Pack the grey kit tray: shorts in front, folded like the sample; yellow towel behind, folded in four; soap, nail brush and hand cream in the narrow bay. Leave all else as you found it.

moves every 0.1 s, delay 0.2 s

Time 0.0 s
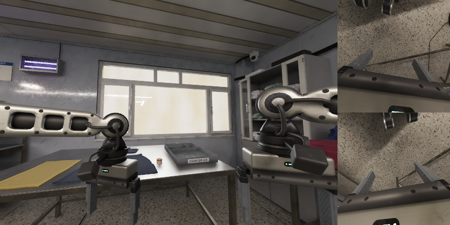C496 R552548302500600500403500526110e602505251 L466558321500600500403500526110e405501281 E515496

hold
B503500500
B510500500
B520500500
B530500500
B539500500
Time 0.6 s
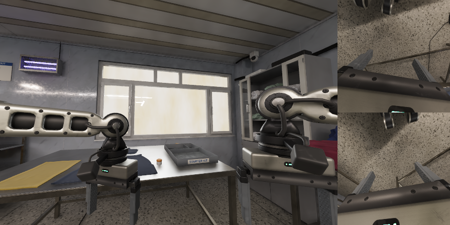C496 R552548302500600500403500526110e601505250 L466558321500600500403500526110e405501280 E515496

B548500500
B555500500
B561500500
B565500500
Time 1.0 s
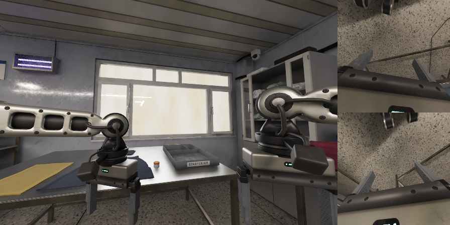C496 R552548302500600500403500526110e601505248 L466558321500600500403500526110e405501278 E515496

B568500500
B570500500
B570500500
B569500500
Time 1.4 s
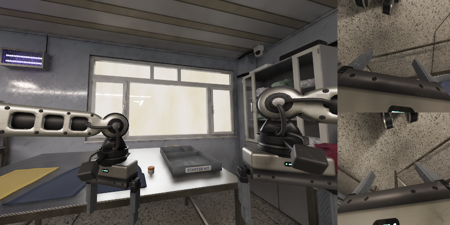C496 R552548302500600500403500526110e601505248 L466558321500600500403500526110e405501277 E515496

B566500500
B561500500
B555500500
B549500500
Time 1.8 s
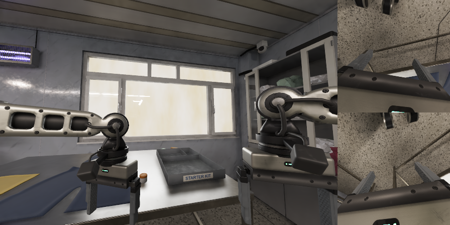C496 R552548302500600500403500526110e601505248 L466558320500600500403500526110e405501277 E515496

B541500500
B532500500
B522500500
B512500500
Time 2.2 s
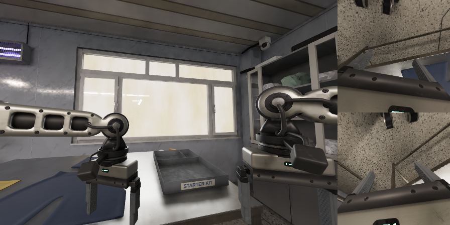C496 R552548302500600500403500526110e601505249 L466558320500600500403500526110e405501279 E515496

hold
hold
hold
hold
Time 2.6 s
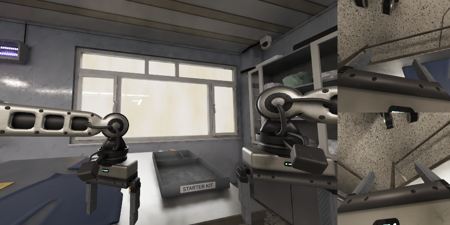C496 R552548302500600500403500526110e602505251 L466558321500600500403500526110e406501281 E515496

hold
E499507
E496530
E491563
E486593
